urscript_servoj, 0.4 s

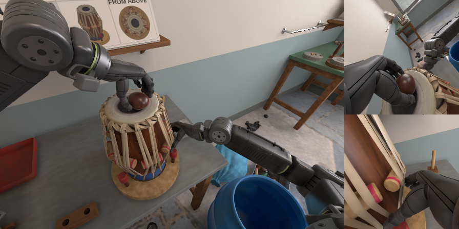R joints 24 51 -36 120 68 -40 54, 466 -82 848, -11 81 -57, 99 14 0, 81, tips 13 -10 103, 18 90 104, 3 90 105, -10 90 102, -24 88 86. L joints 90 31 -58 116 85 -78 25, 432 -12 1073, 7 -11 -99, -50 86 -13, 47, tips 13 -8 105, 17 -68 105, 3 -68 105, -10 -68 102, -22 -68 93. Torso joints 614. Base. Head -14 43. Camera 134 -21 1290, 71 -18 -68, -24 -97 0
servoj([0.4133, 0.8966, -0.6341, 2.1026, 1.1840, -0.6917, 0.9485]) # right
rq_move(0) # right
set_thumb([0.013, -0.010, 0.103]) # right
set_index([0.018, 0.090, 0.104]) # right
set_middle([0.003, 0.090, 0.105]) # right
set_ring([-0.010, 0.090, 0.102]) # right
set_little([-0.024, 0.088, 0.086]) # right
servoj([1.5717, 0.5469, -1.0107, 2.0224, 1.4849, -1.3675, 0.4426]) # left
rq_move(106) # left
set_thumb([0.013, -0.008, 0.105]) # left
set_index([0.017, -0.068, 0.105]) # left
set_middle([0.003, -0.068, 0.105]) # left
set_ring([-0.010, -0.068, 0.102]) # left
set_little([-0.022, -0.068, 0.093]) # left
set_torso([0.614])
set_base([0.000, 0.000, 0.0000])
set_head([-0.2452, 0.7481])

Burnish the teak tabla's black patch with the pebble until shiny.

set_index([0.018, 0.089, 0.104]) # right
set_middle([0.003, 0.089, 0.105]) # right
set_little([-0.023, 0.087, 0.086]) # right
rq_move(162) # left
set_thumb([0.014, -0.028, 0.103]) # left
set_index([0.017, -0.059, 0.104]) # left
set_middle([0.004, -0.062, 0.105]) # left
set_ring([-0.010, -0.063, 0.102]) # left
set_little([-0.024, -0.071, 0.091]) # left
